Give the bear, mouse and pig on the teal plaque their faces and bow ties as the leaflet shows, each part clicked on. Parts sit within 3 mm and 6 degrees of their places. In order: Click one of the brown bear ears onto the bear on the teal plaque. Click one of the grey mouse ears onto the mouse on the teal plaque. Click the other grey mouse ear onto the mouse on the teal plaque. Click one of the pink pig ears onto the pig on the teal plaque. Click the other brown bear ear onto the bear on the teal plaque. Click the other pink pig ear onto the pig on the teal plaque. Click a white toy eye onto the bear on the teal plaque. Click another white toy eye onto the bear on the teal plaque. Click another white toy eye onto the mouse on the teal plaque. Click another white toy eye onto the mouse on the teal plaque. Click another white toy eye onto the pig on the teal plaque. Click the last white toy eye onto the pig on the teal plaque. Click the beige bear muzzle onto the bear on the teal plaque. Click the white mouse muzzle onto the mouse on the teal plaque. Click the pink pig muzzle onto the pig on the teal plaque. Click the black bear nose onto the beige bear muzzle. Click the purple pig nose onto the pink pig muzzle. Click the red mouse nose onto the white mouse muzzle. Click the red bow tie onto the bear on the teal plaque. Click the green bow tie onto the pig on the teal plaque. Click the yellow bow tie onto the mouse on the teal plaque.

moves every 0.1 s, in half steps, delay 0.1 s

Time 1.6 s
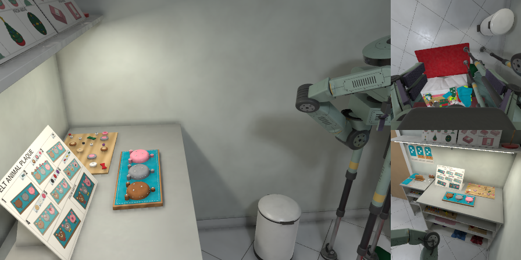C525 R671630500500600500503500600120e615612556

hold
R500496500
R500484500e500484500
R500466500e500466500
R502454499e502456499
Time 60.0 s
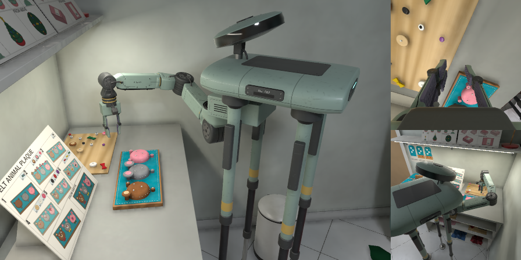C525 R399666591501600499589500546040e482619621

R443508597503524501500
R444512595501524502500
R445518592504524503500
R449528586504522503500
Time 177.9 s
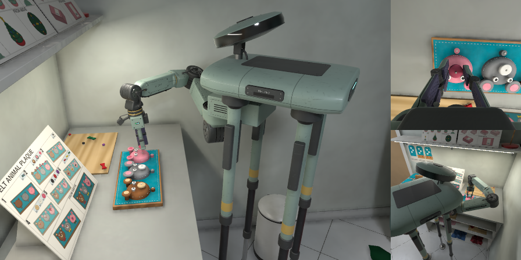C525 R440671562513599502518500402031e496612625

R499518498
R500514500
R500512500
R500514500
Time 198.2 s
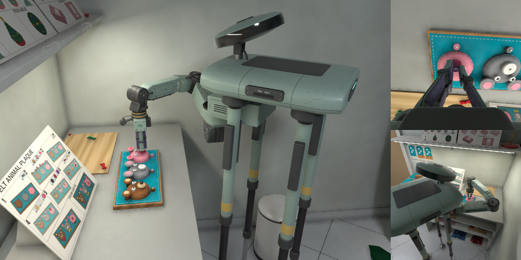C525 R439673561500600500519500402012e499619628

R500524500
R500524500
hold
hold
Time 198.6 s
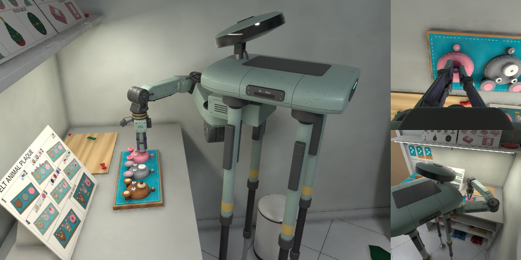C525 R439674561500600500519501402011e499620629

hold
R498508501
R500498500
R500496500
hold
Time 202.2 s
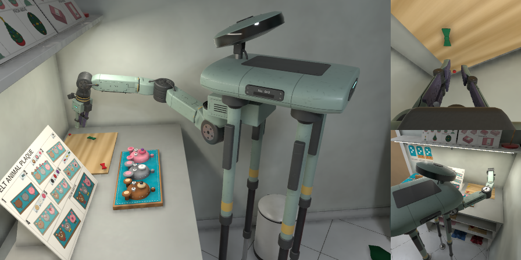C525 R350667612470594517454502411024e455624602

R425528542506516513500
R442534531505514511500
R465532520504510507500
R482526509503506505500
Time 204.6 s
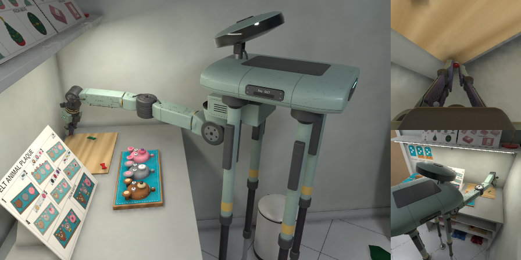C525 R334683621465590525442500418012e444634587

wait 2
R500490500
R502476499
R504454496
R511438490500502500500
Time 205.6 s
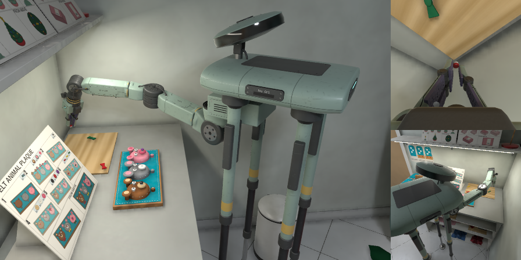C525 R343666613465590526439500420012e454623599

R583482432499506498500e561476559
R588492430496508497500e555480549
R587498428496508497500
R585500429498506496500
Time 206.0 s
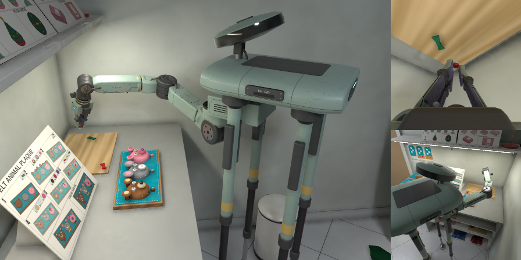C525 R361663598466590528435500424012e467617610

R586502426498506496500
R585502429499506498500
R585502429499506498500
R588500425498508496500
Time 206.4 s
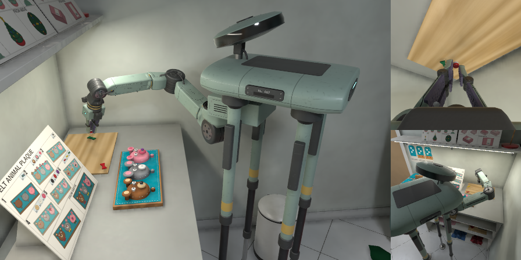C525 R378663585467590529433500426012e473613614

R587500428498508496500e510510511
R584502427499506498500e503520510
R585502429499506498500e501502502
R585500429499508498500
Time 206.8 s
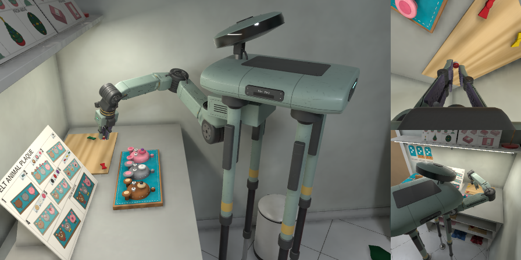C525 R396663569469590531429500429012e477613616

R588500425499508498500
R586502426498506496500
R586500426498506496500
R586500426499508498500
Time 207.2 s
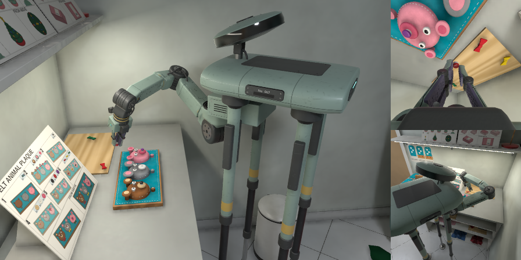C525 R415663553471590532426500433012e476608614

R586502426499508498500
R584502427499506498500
R580502432499506498500e464478455
R568504440
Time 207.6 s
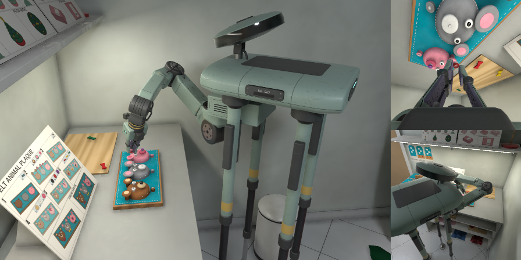C525 R434663538472590534422500437012e471602607

R553506454498504496500
R534506470
R518506482499502498500
hold
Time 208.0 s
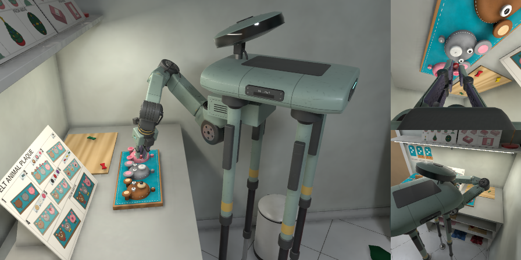C525 R444665529474590534421500439012e465598598

hold
hold
R500512500
R500522500
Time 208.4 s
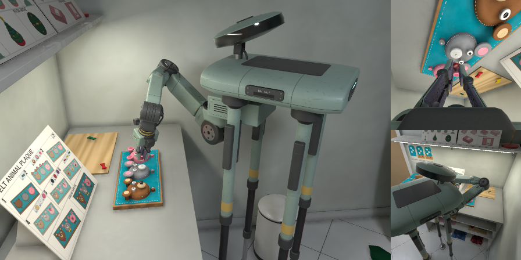C525 R444665529474590534421500439012e465598598

R502524499
R499518498
R499514498498500501500
R500512500
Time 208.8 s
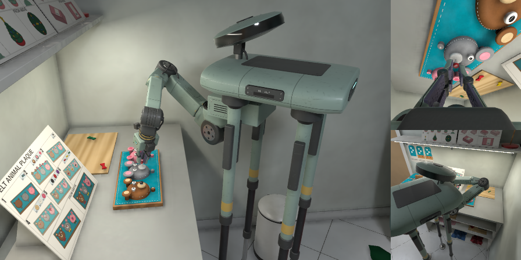C525 R444670529474590534421500439012e464599597

R501514502
R498516501
R498518501
R497524504
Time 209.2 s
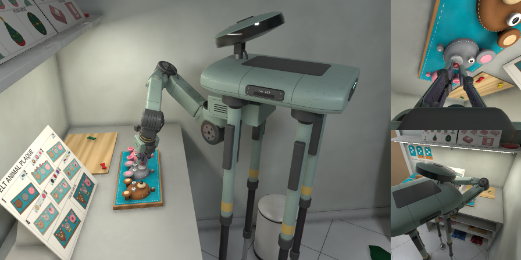C525 R444672529473590534421500439012e463600597

hold
hold
R498510501e495512503
R500500500
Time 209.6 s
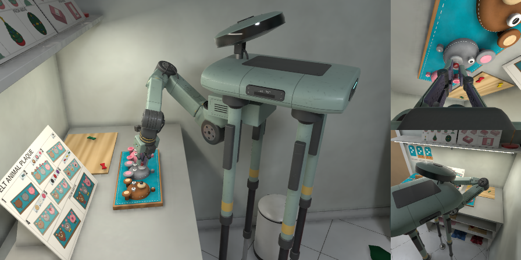C525 R444672529473590534421499439012e463600597

R500498500
hold
hold
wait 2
R500500500500500500510
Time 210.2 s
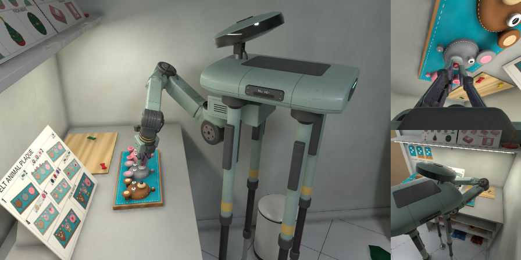C525 R444672529474590534421500439012e463601598

R500500500500500500509
hold
hold
hold
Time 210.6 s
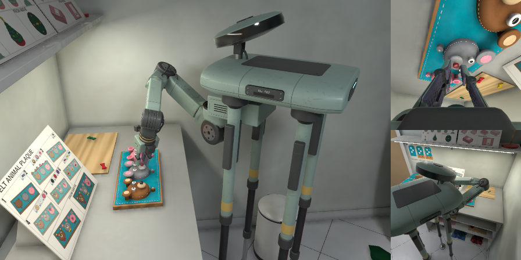C525 R444672529474590534421500439021e463601598

R500498500
R500486500
R498474501500498500533
R488472504500488496500
R477476507498478492500
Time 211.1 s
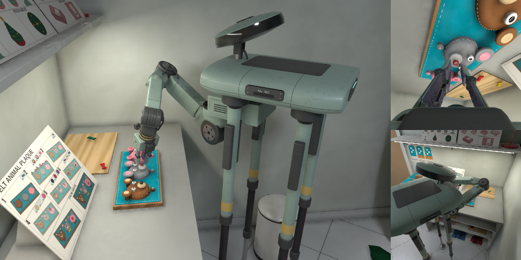C525 R444669529474590533421500439021e464600598

R465486511497470490500
R458494514496466488500
R452498515498462487500
R454500516498464487500
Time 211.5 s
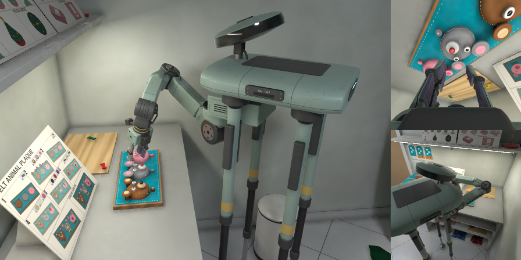C525 R436665532475593525439505421054e467607606

R454502516496464488500
R454504516496464488500
R453504514496462488500
R453504514497462490500e497538513
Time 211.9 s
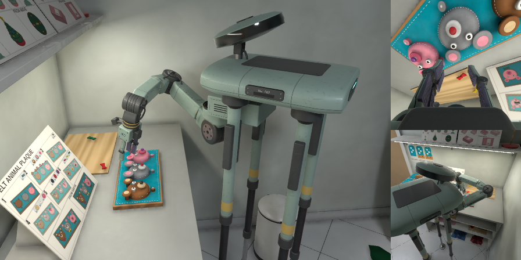C525 R427666535478596518460507409054e468613610

R454506516497464490500e495536509
R454506516498464487500e494530505
R456506515498464487500
R456510515496464488500
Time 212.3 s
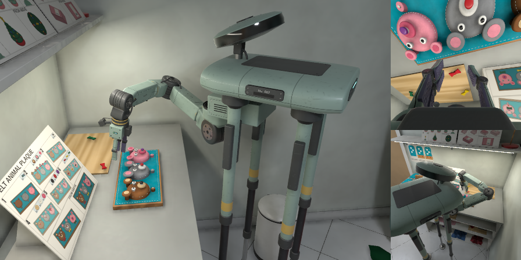C525 R416667538484598509491508401054e467622612

R456512515497464490500
R456514515497462490500
R458518514496462488500e492498493
R461524512496464488500e490492489
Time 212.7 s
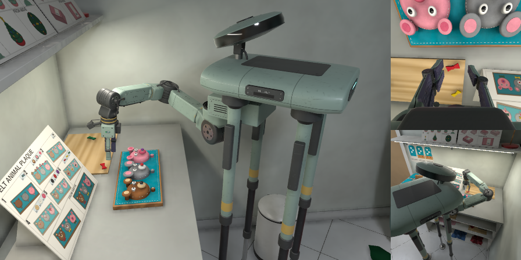C525 R407669541490599504516505401054e465626611

R470528511497468490500
R479530508498472492500
R488524504499478494500
R496514502500486496500
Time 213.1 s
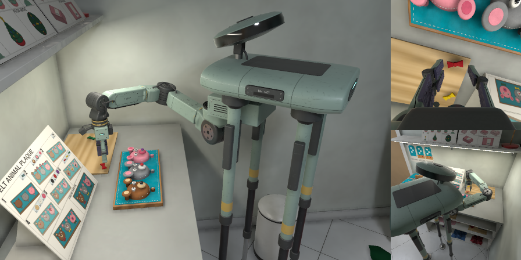C525 R400675544498600500539501408054e462627609

R498506501500494500500
hold
hold
hold
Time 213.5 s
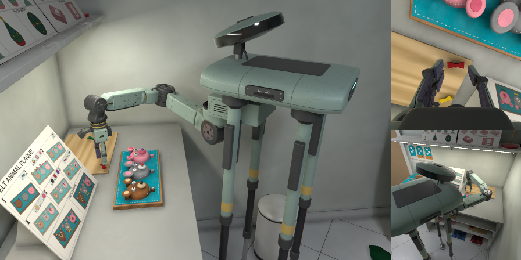C525 R400677544500600500545500411054e461629609

R500510500
R499520498
R499528498
R499528498
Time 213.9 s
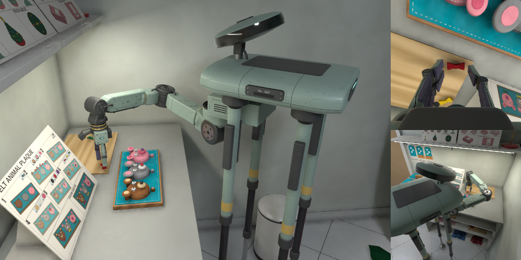C525 R400680544500600500545500411054e461629609

R500520500
R500514500
hold
hold
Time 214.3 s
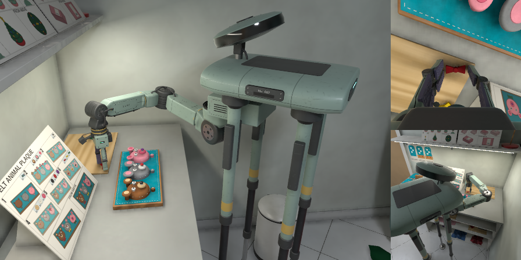C525 R400684544500600500545500411054e461632609

R500500500500500500479
hold
hold
hold
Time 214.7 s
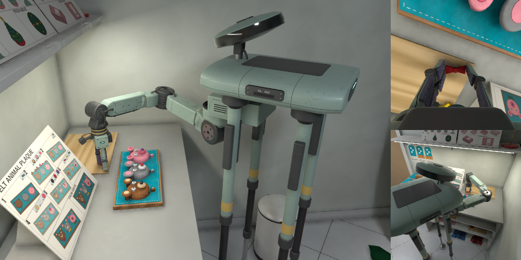C525 R400684544500600500545500411044e461632609

hold
hold
hold
hold
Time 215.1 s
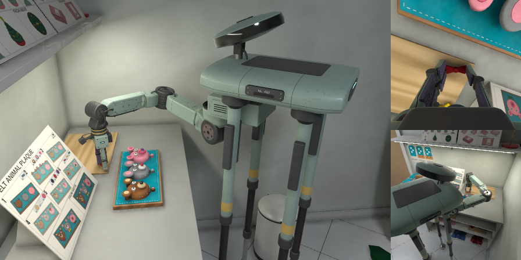C525 R400684544500600500545500411043e461632609

R500486500
R502466499
R512440492500504500500
R526424480500508500500
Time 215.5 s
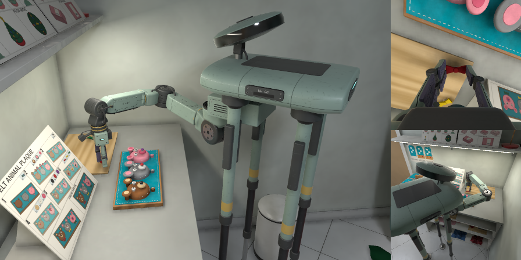C525 R400679543500600500545500411043e461630609

R548426463500512500500
R570442448499512498500
R583466439501512497500
R588482434501512497500e495482489
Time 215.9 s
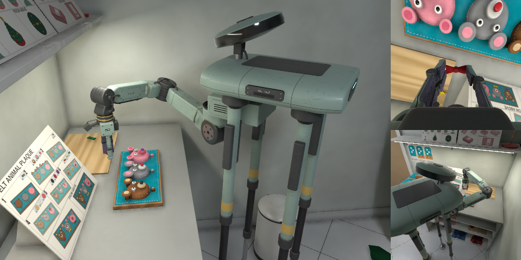C525 R412665534499600500537500407043e463621608

R590492433499512498500
R590498433499512498500
R591500431499512498500
R591502431499512498500
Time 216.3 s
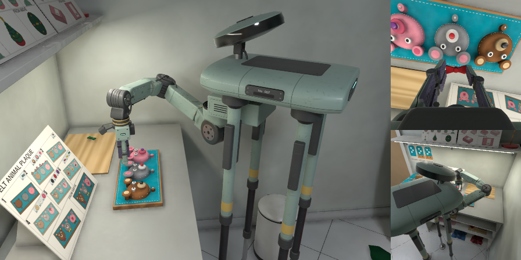C525 R431663520499600501529501404043e461616605

R591506431499512498500
R588510434499512498500
R583520439499512498500e463502456
R575528445497512499500e454526451
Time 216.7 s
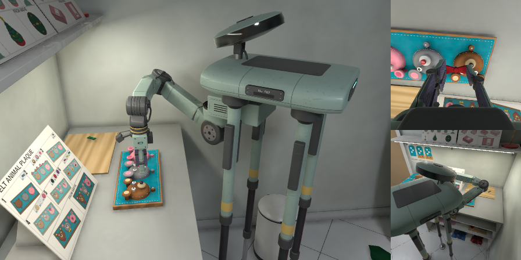C525 R453666504499600501518501402043e455609594

R548532463497508499500e466522463
R524528481499504498500
R510516493
R503506496
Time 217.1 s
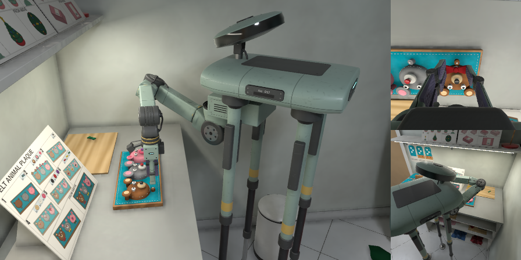C525 R460671499500600500514500401043e450612589

hold
hold
R500514500500502500500
R499526498500504500500
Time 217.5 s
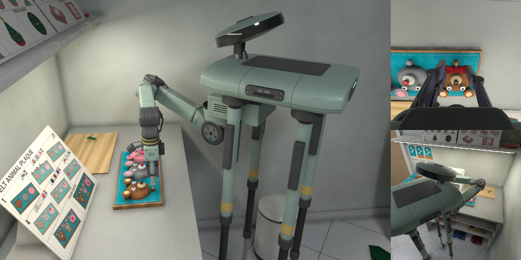C525 R460671498500600500514500401043e450612588

R499526498
R500520500
R500514500
R500512500
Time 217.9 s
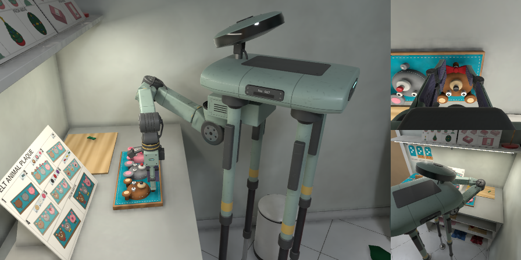C525 R460677498500600500513500401043e449613588

R500512500
R500516500
R500518500
R500526500
